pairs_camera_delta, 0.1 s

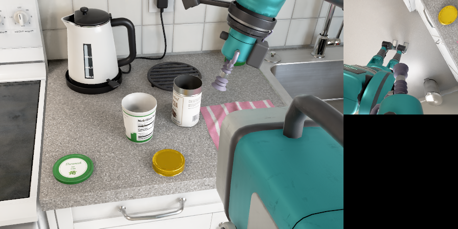R 73 -43 609, -34 81 48, 13 -47 88, 40. Camera 685, 5 -80 -60

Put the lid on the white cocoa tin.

position x=-5 y=+2 z=+10 rotation rx=+1.1 ry=+1.7 rz=+0.4
